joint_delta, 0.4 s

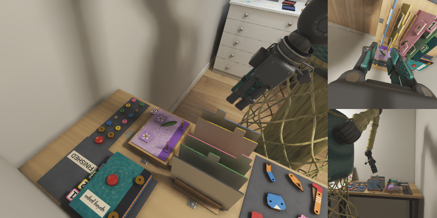R joints 135 -11 34 132 -85 -36 -8, 483 -17 1055, 19 -28 -94, 83 56 0, 36. Torso joints 846. Base. Camera 834 220 1375, -31 -62 -72, -91 42 3

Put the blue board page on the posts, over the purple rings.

R473508505493477475519483 T498 B500500500
